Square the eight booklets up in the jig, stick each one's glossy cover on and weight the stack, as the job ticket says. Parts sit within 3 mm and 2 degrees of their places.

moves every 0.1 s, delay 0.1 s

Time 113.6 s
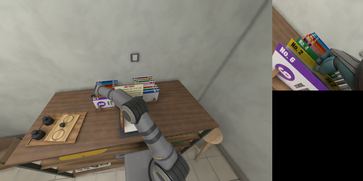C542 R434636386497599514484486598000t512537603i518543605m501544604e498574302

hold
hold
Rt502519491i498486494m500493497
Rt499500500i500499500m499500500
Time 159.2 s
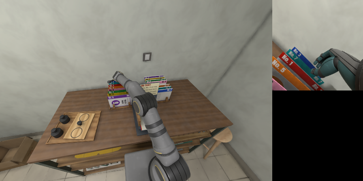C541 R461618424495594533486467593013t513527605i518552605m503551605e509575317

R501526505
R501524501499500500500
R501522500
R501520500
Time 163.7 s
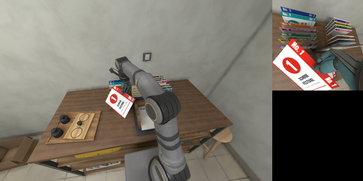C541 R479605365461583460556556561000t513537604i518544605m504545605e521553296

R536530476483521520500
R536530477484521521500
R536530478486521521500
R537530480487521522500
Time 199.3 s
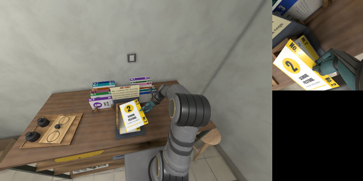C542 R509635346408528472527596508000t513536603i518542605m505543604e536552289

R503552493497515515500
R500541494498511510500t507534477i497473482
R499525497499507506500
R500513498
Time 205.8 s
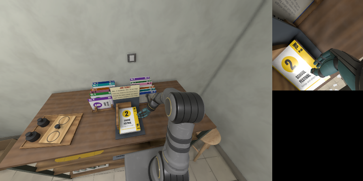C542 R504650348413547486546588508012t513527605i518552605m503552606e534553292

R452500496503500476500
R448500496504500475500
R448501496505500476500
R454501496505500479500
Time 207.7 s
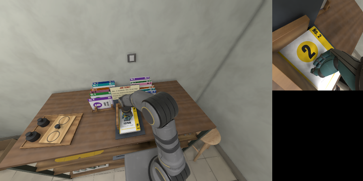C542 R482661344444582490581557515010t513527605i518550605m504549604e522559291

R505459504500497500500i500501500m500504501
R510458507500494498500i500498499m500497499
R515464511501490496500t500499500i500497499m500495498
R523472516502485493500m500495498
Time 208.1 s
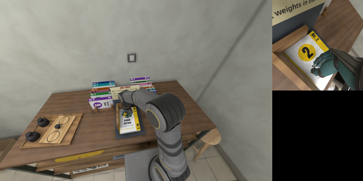C542 R480649348445583490581556516015t513527605i518554606m504557607e522556290

R529477521503480491500
R536480526504475489500
R540482529505472488500
R542484530507471488500
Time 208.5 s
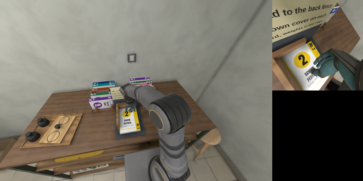C542 R486638352455587482581549533013t513526605i518552605m504552605e522552286

R543486530508470488500
R542488531509470489500
R540490531510470489500
R536491532511470490500
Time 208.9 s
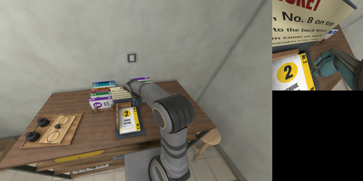C542 R500634361473594478571535561013t513526605i518552605m504552605e524551286

R533491532512470491500
R529491533512470492500
R526491533513470493500
R521490535514469494500
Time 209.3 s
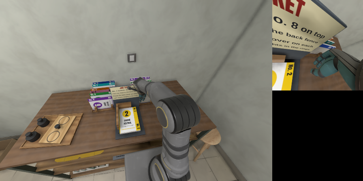C542 R511631371490598483549519585013t513526605i518552605m504552605e526551286

R518490536515469496500
R513490537515470497500
R509491537515471498500
R506492535514473499500
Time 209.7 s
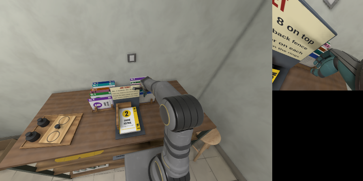C542 R517628383499600497518504598013t513526605i518552605m504552605e529551287

R504493532512476500500
R503494526510481500500
R502495519507487500500
R501497511505492500500
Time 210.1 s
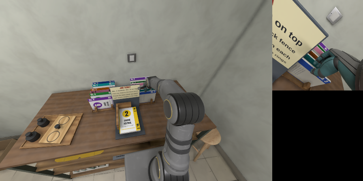C542 R519626393499600510491490599013t513526605i518552605m504552605e533552291

hold
hold
R500500501
hold
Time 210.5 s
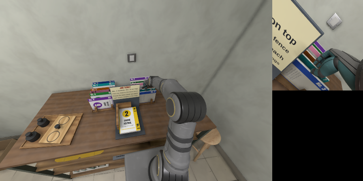C542 R519625396498599514485486598013t513526605i518552605m504552605e535553292

hold
R500507500
R500515500
R500521500
R501523500
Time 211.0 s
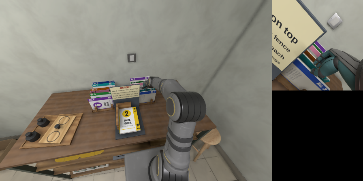C542 R519627396498599514484486598013t513526605i518552605m504552605e535553293

R501521500
R501519500
R500513500
hold
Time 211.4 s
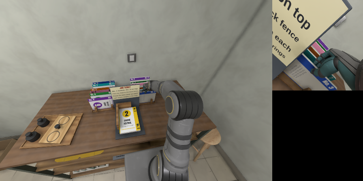C542 R519633396498599514484486598013t513526605i518552605m504552605e535555296

hold
hold
hold
Rm500501501
hold
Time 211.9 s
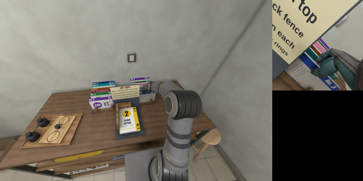C542 R519635396498599514484486598013t513526605i518552605m504552605e535555296

Rt500506500i500495500m500496501
Rm500495500
Rt500506500i500494500m500494500
Rt500506500i500494500m500494500
R501494501t500502499i500496500m500498499
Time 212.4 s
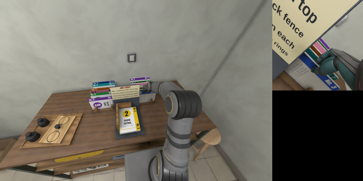C542 R519635396498599514484486598004t513531605i518548606m504547606e535555296

R501485501t501517493i499490495m500494496
R501472501t504532482i498481489m501490493
R500459500t506541473i498475484m501486491
R503453500499500500500t506538475
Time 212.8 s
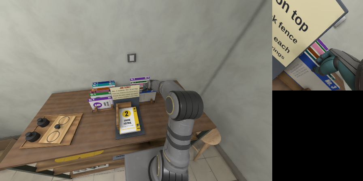C542 R519630396498599514484486598001t513533604i518546605m504547605e535554295

R508457499499502500500m500485492
R519465499497505500500
R533473498495509500500
R544482496492513500500
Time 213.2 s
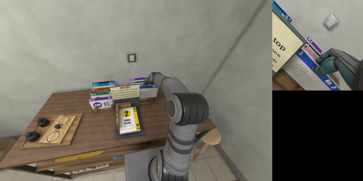C542 R522618396498599512487488598000t513534604i517546605m505547605e535552290

R551490494489517500500
R549497491486519500500
R542502488483521501500
R532505485480523502500
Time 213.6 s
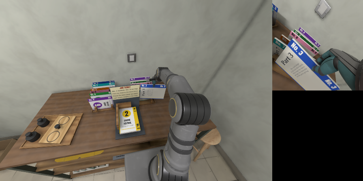C542 R537615394499600500505500600000t513534604i517546605m505547605e536552290

R522508480478523503500
R513510475477523505500
R507512470477523506500
R502513467477523508500
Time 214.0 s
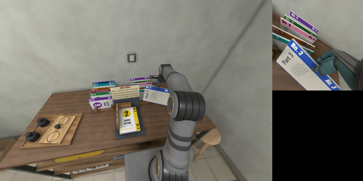C542 R544617386492597478529523593000t513534604i517546605m505547605e536554294

R497514465477522510500
R493515465477522512500
R488515466477522513500
R485516467478522514500
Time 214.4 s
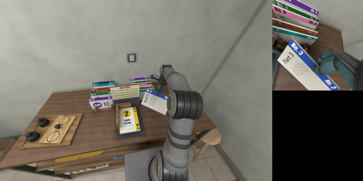C542 R542622375474587459546549574000t513534604i517546605m505546605e537555296

R481517468480522515500
R479518469481522517500
R477519470482522518500
R476520470483522519500
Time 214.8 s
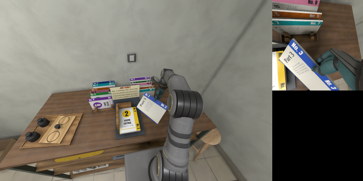C542 R535627364449571451551571549000t513533604i517546605m505546605e537555297

R475521471485522520500
R474522471486523521500
R473523472487523522500
R472524472489523522500
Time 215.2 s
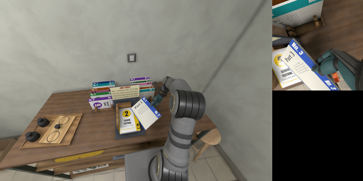C542 R526633355424549457542587525000t514533604i517546605m505546605e539555296

R471525474490523522500
R471525476492522522500
R473525480494521520500
R477521484496517517500
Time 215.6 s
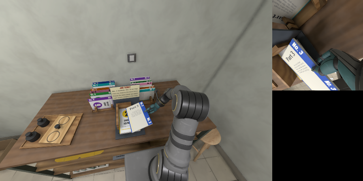C542 R516641347406524474523597507000t514533604i517546605m505546605e541555295

R482517489497514513500
R488511493498509509500
hold
hold
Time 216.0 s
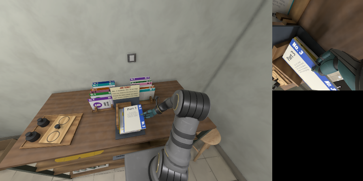C542 R510646344401510488510600501000t514533604i517546605m505546605e542556296

hold
R500500500
hold
hold
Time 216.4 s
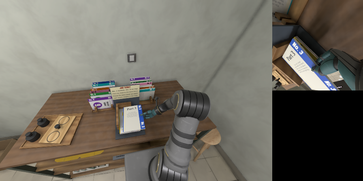C542 R510646344401509489509600501000t514533604i517546605m505546605e543556297

R496504507500500498500
R493508513500500496500
R491513517501499493500
R491516516501499492500
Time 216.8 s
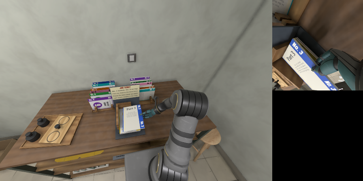C542 R508648346401512489512599501000t514533604i517546605m505546605e542556298

R494519512502499490500
R496521506501500490500
R499521503501500490500
R500520501501500491500
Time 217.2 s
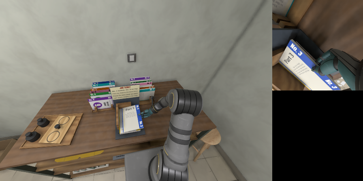C542 R506654350403522488522598503000t513533604i517546605m505546605e541558301

R500514500i498475485m499485491
R500508500
hold
hold
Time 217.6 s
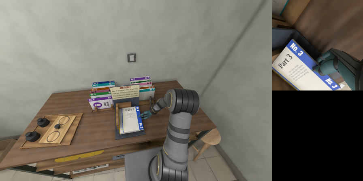C542 R506659350405528488528596503000t513534604i518546605m503547606e540559303

R500500500500501499500
hold
hold
Rt504529485i498480490m501488494
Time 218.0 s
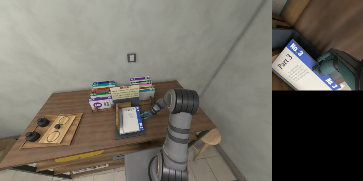C542 R506659350405529489528596503000t513534604i518547605m503547606e539559303

Rt501510496i499493497m500496498
Rt500499500i500501500m500501500
Rt500499500
Rt500498500i500501500m500501500
Rt500498500i500501500m500502500
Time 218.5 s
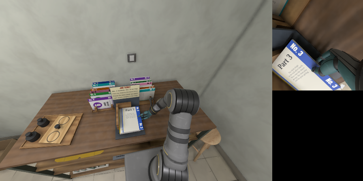C542 R506659350405529489529596503005t513532604i518549606m503549606e539559303

Rt500495500i500504499m500504499
Rt500495500i500504499
Ri500502499m500501499
Rt500499500
R501500501i500499500
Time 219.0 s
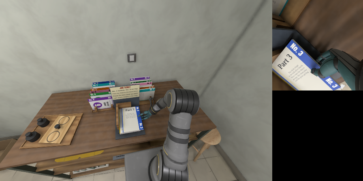C542 R506659350405529489529596503013t512527604i518553605m503553605e539559302

R507500502
R514501502
R519500502500499500500
R519498501
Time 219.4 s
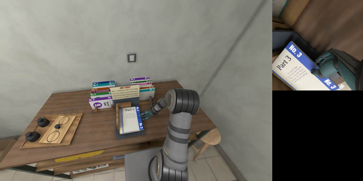C542 R509659350405529489529596503012t513527604i518552605m503552605e540559303

R515494496500498499500
R510491491500497499500
R502491489500496498500
R495493491
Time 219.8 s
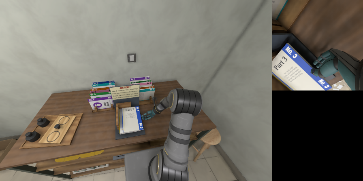C542 R513657348405530487529595504012t513527604i518552605m503552605e541559302

R489496494
R485498497500499500500
R483499498
R482499499
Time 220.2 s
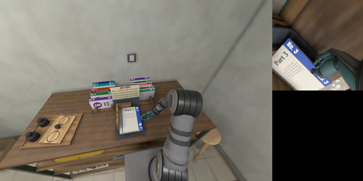C542 R510656346406531484530595505012t513527604i518552605m503552605e540557299

R484500502
R488500504
R493500504
hold
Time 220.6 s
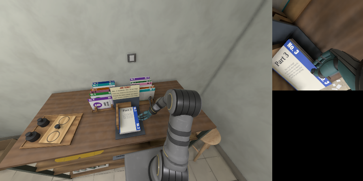C542 R505656347406531484530595505012t513527604i518552605m503552605e538557300

hold
hold
R505499502m501500501
R511496503
R514488503
